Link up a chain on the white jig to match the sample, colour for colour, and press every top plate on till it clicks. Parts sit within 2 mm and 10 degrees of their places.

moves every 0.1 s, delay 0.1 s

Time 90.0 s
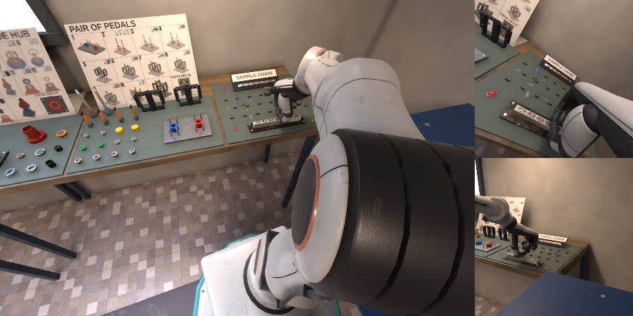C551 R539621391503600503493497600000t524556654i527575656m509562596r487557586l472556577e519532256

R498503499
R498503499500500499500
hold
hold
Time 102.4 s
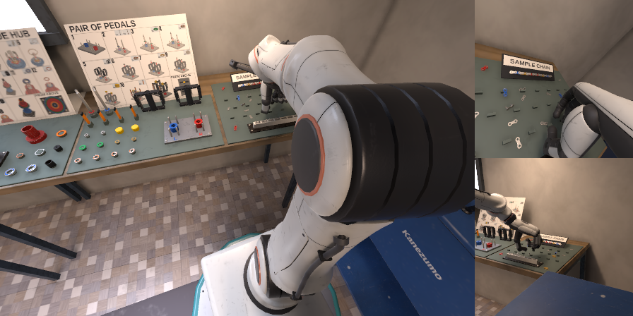C551 R531621406498600506553496585009t524545655i525589657m509562605r486557594l469556584e521531270

hold
R498504502500505500500t500502499i500499499
R497507504500511500500t501507497i501494497m500500498r500500498l501500499
R496509505500515500500t500503500i500497500m500501500r499500500l501500500
R496509503500515500500t500503499i500497499m500501500
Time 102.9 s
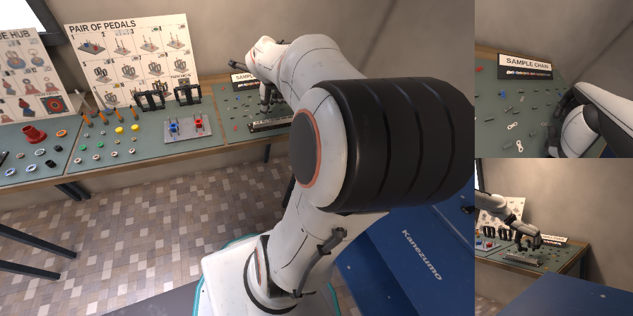C551 R531623407498600506562497578003t525549653i525586655m509562604r486557593l470556584e520531275

R498511501500511499500t501510497i502490496m500500497r500501497l500501497
R498511501500506499500t500499500i500499500m500500501r500500501l500500501
R498509500500503500500t501504499i501494499m500500499r500500499l500500499
R498506499t499495503i499505503m500500503r500500502l500499502
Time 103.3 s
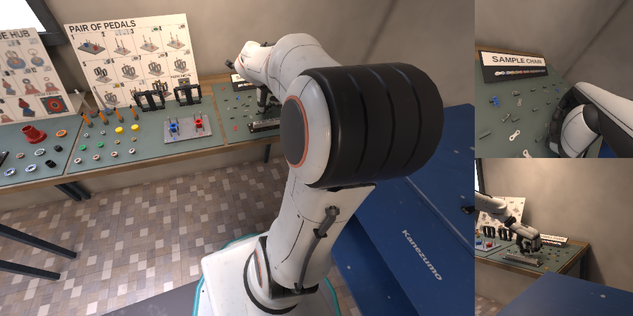C551 R531627408499600506573496569000t525553652i526581655m509562604r486557593l470556584e520532279

R499504499t499496503
R499503499t499494504l501500501
Rt499493504
hold
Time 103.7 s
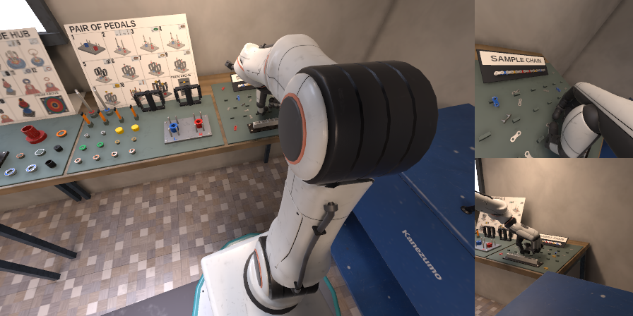C551 R531627409499600507573496568000t525553652i526584657m509562606r486557593l470555585e520532279

Rt499493504
R499504498t499493504
R499499498500498499500
R499495498500496499500t498493504
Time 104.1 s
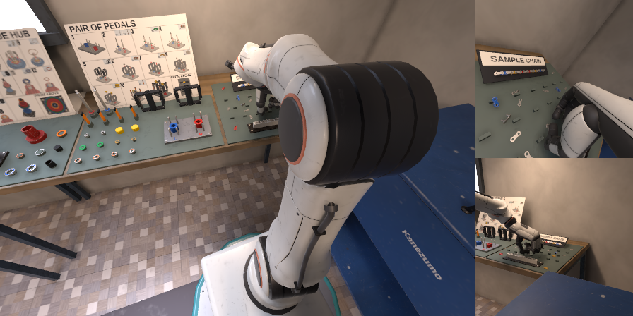C551 R531627409499600507573496568002t525550654i526584657m509562606r486557594l470555585e520532279

R499494499500490500500t499497501
R500495499500485500500t500503499
R501496498500483500500t501504498
R500497498500483500500
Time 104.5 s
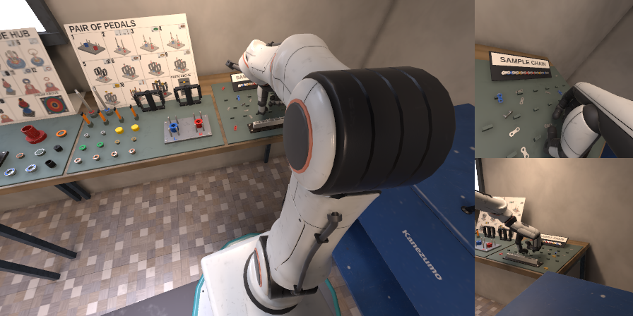C551 R531625408498600506560496580005t524546656i526584657m509562606r486557594l470555585e521531274

R500497499500483500500
R500497499500483501500
R501498499501483501500
R501497499501484500500
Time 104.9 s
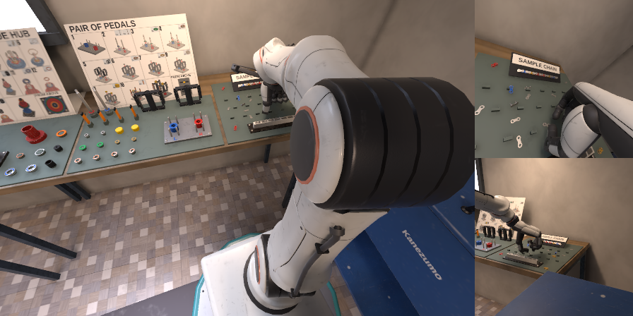C551 R531623408497600504538497593003t524548655i526584657m509562606r486557594l470556585e521531272

R501497498500484500500
R501498499500483501500
R501498499501484501500
R501497499501486501500
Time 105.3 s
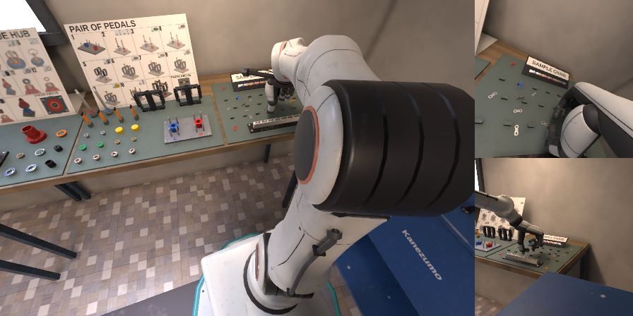C551 R532622408496600504513497599003t525548655i526584657m509562606r486557594l470556585e522531271

R500498499500492501500
hold
R498501499500500500500
hold
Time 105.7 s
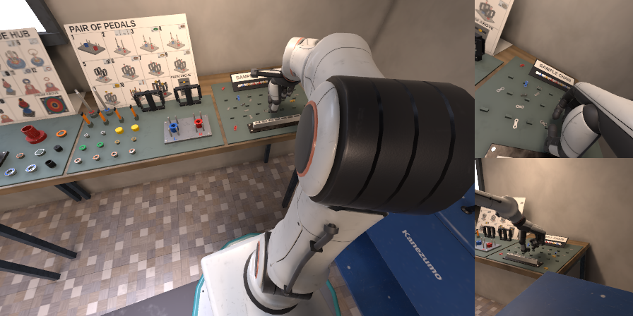C551 R533621408495600504503497600003t525548655i526584657m509562606r486557594l470556585e522531272

R498501499
R494504500500498500500
R490507502500496500500
R489511503500495500500
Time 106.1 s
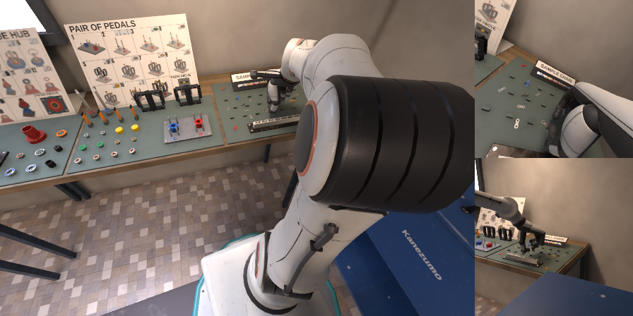C551 R531623409495600504500496600003t525548655i526584657m509562606r486557594l470556585e522531273

R490512502500494500500
R493513501
R496511500
R497509499
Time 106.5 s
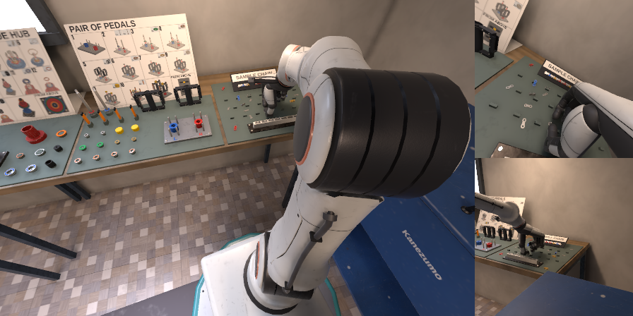C551 R528628409495600503495497600003t525548655i526584657m509562606r486557594l470556585e522531276

R498506499
hold
R499503499
hold
Rt500501500
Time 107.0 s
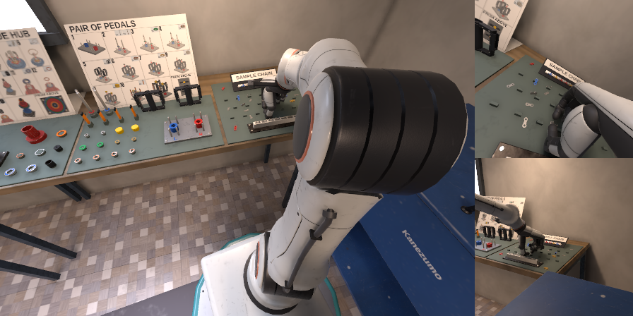C551 R528629410495600503495496600003t525549654i526584656m509562606r486557594l470556585e522531276

Ri500498499m500500499
Rt500503499i500496499m500500496r500500497l500500497
Rt500503498i500495498m500499495r500500496l501500496
Rt500503499m500500495r500500496l501501496
Rt500502500m500500495r500500496l501501496
Ri500499500m500500496r500500496l501501496
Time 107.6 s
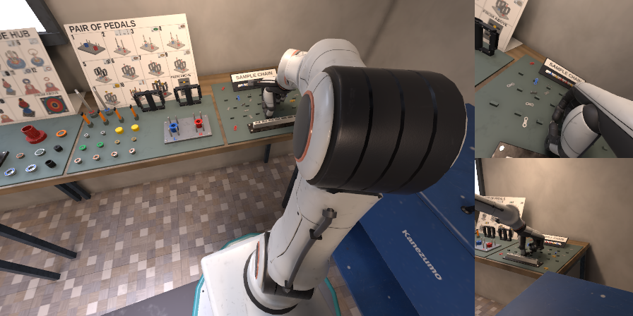C551 R528629410495600503495496600000t525552652i526579654m509562600r486557589l470556580e522532276

Rm500500496r500501496
Rt500501500m500500496r500501496l500501497
Ri500499500m500500496r500501496l500501497
Rt500501500m500501497r499501497
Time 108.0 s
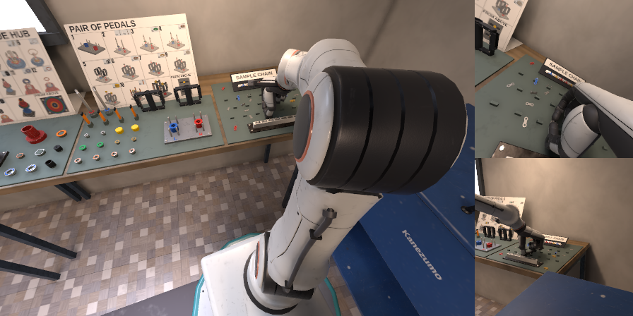C551 R528629409495600503495496600000t525553653i526579655m509562594r486558584l470558576e522531276

Rm500502498r499502498l500501498
Rt500502500l500501499
hold
Ri500498500
hold
Rr500501500
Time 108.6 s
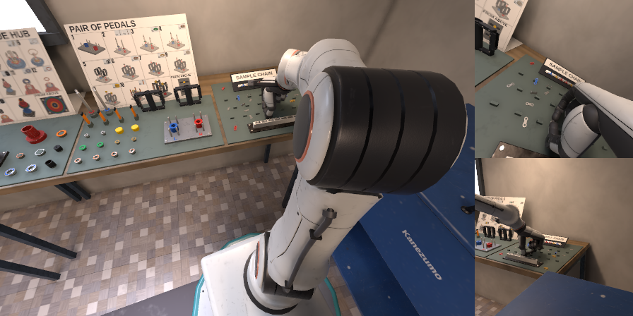C551 R528629410495600503495496600000t525553653i526578655m509564591r486560581l469559574e522531276

Rt500502500
R498500499
R498499499
R498497499t500503499i500497499
R499495499
R499493499
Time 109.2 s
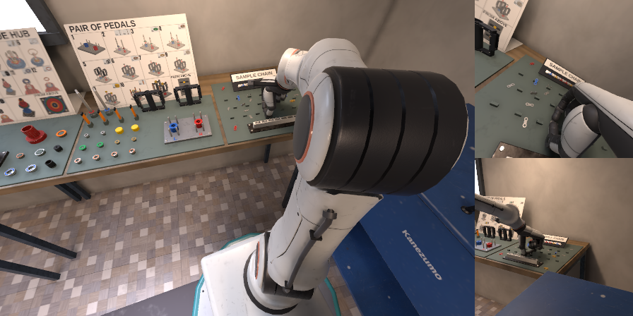C551 R528628409495600503495496600000t525554654i526578656m509564591r486560581l469559574e522531276

R499494500
R498496500
hold
hold
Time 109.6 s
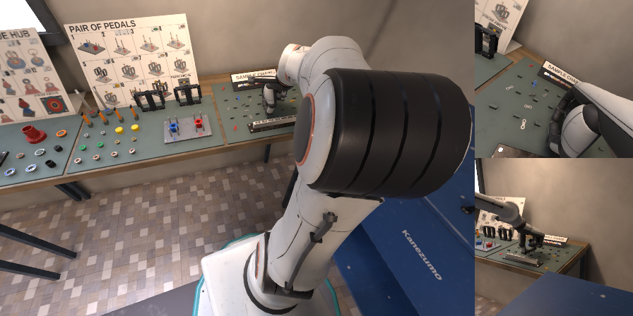C551 R528626409495600503495496600000t524554654i526578656m509564591r486560581l469559574e522531275

hold
Rl501500501
hold
hold
Rl502499500
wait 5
R496495501
R493491505500501500500
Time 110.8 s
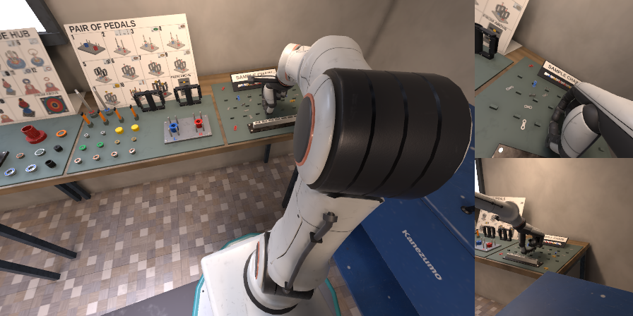C551 R528625410495600503495496600000t524554654i526578656m509564591r486560582l470558574e522531275

R487491511500503500500
R482495516500506500500
R479500519500507500500
R479504518500507500500
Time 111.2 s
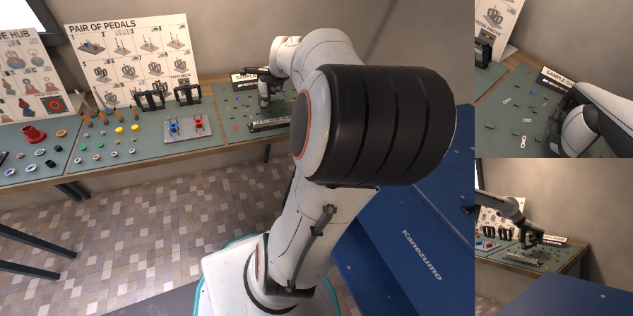C551 R522622417494600503502497600000t524554654i526578656m509564591r486560582l470558574e522532280

R483509514500505499500
R489511508501503499500
R494511503501501500500
R497510500
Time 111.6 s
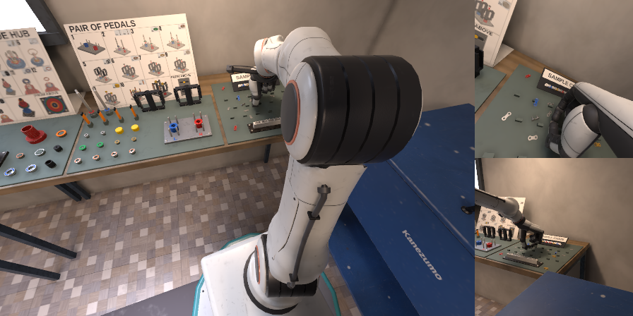C551 R517627421495600503508497600000t524554654i526578656m509564591r486560582l470558574e521533285

R499507499
R499505498
hold
hold
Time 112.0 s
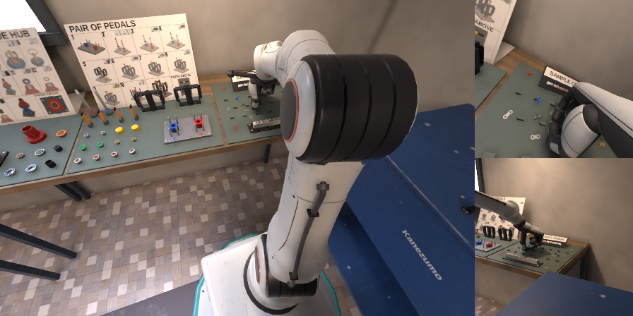C551 R517629421495600504508497600000t524554654i526578656m509564591r486560582l470558574e521533286

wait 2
Rt500502499i500498499l500499501
Rt500501500i500499500l500500501
Rt500499500i500501500l500501500
Rt500498500i500502500l501501500
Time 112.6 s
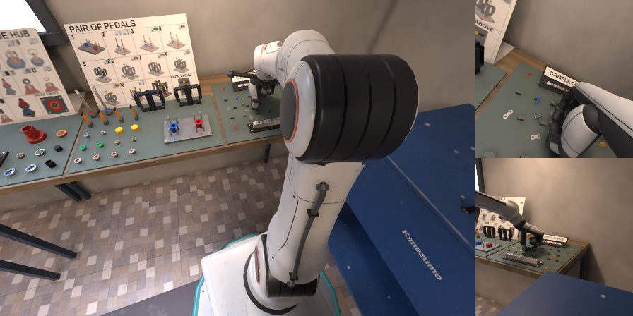C551 R517629421495600504508497600000t524554654i526578656m509564591r486560582l470558575e521533285

Rt500497500i500503500
Rt500497500i499505500m500500503r500499503l500499502
Rm500500508r500497508
Rt500498500m499500509l501496505
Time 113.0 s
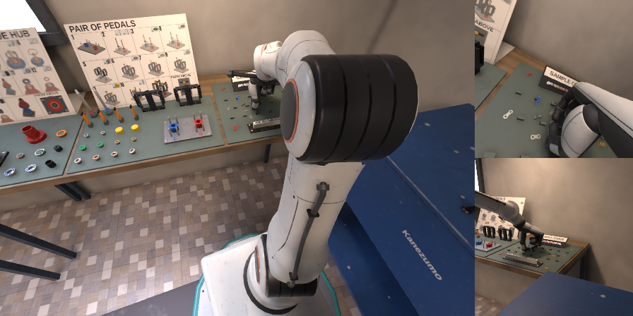C551 R517629421495600504508497600001t524550654i526583656m509563593r486560584l469558576e521533285

Rt500499501m499502505r500500505l501497505
R499495499m500498506r500500503l501498504
R500490499500499500500m500498505r500500503l501500503
R503486498500495500500
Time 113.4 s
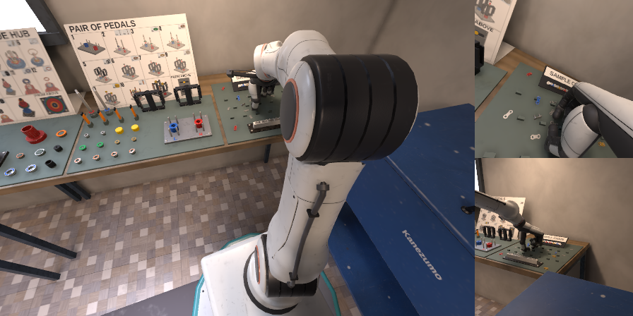C551 R517627421495600504507497600003t524549655i525585656m509562603r486558591l470554581e521533285

R506486497500491500500r500499502l500500502
R507488497500491500500l500501502
R506493497500494500500
R502497498500497500500
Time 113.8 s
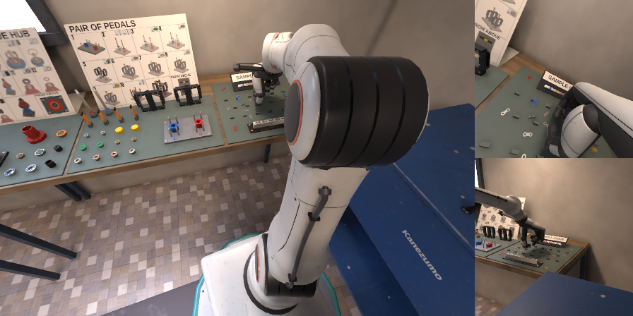C551 R520622420495600503496497600002t524549655i525585656m509561605r486557594l470555584e522533284

R500499499
hold
hold
R496507501
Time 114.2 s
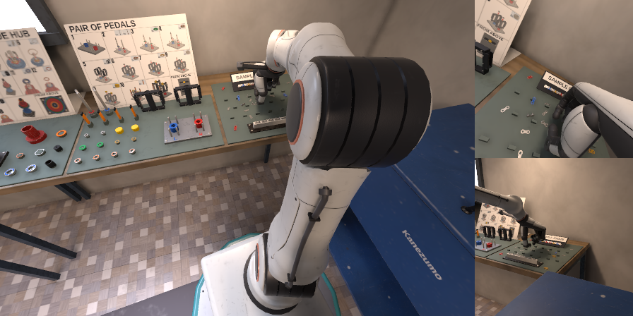C551 R521621420495600503494496600002t524549655i525585656m509561605r486557594l470555584e522533284

R494513502
R495517502
R497516501
R498512499
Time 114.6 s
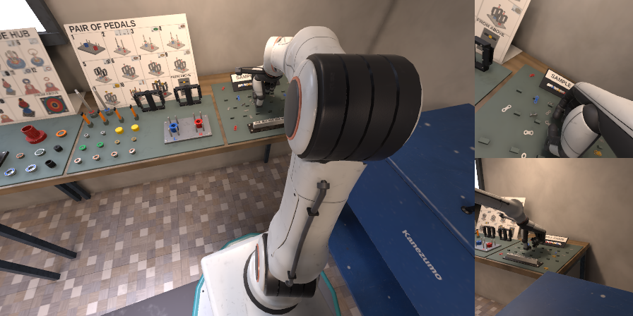C551 R519627421495600503494497600002t524549655i525585656m509561605r486557594l470555584e522533286

R498508498
R499504499
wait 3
R498500499t500504500i500496500
R498498499
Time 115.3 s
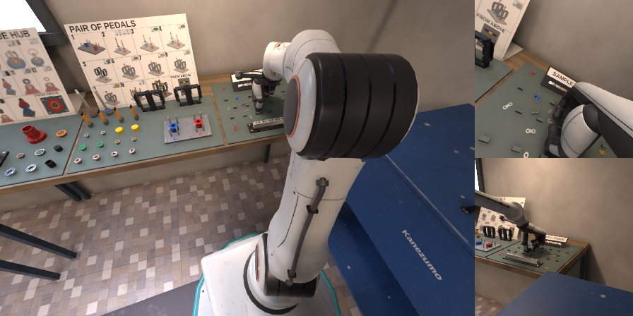C551 R519629421495600503494496600002t524549654i525585656m509561605r486557594l470555584e522533287

Rt500504500i500495500
R499499499t500503500i501495500
Rt500503500i501495500
Rt500503500i501495500
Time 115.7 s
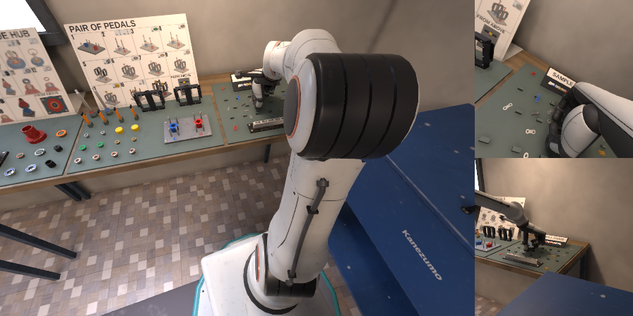C551 R519628421495600503494496600000t524554655i526579657m509561605r486557594l470555584e522533287

Rt500504500i500496500
Rt500499500i500499500
Rt500501498i500498498m500500499r500501499l500500499
Rt500502498i500497498m500500496r500500496l500500496
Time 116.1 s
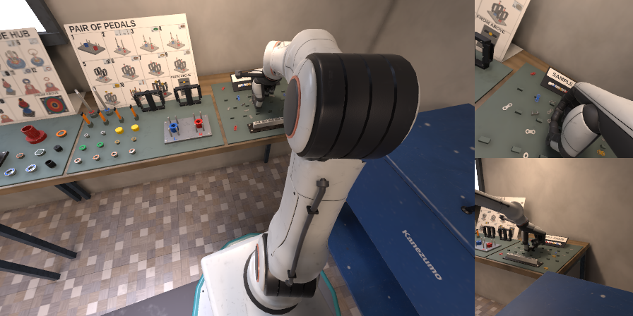C551 R519628421495600503494496600000t524556655i526576657m509561605r486557594l470555584e522533287

Rl501500498
Rl501500498
Rm500499499l501500499
hold
Rl501500499
